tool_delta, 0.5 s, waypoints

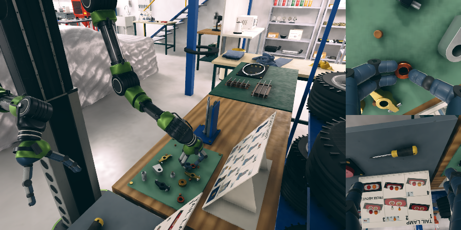R -355 502 463, 50 82 -29, 50 0 86, 126, tips 0 -75 146, 12 74 147, -12 74 147. L 97 687 737, 5 100 1, 95 -5 31, 15, tips 0 16 129, 12 -17 131, -12 -17 131. Base. Camera 1581, 0 49 87, 100 -1 0

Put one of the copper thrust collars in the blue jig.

R500500500t500500500i500500500m500500500 L527525427500500492485t500496498i500504498m500504498 B500500500
